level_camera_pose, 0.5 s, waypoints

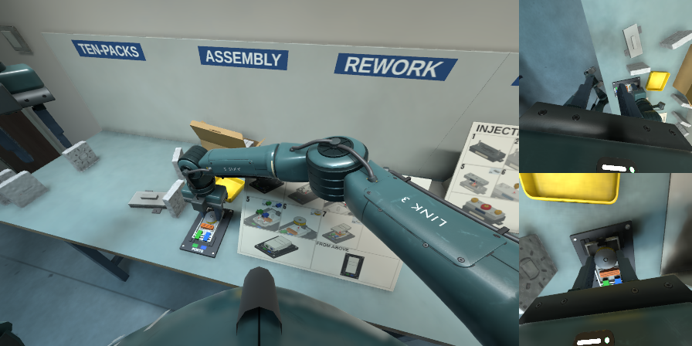R -147 489 339, 0 100 1, 97 0 -24, 39. L -382 197 279, 1 100 1, 64 -1 77, 45. Base. Head 0 43. Camera 523, 0 68 73, 100 0 0
R463622335500600501597500476039 L404549320501600501564499577045 B500500500 E500500

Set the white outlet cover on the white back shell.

R463622335500600501597500476054
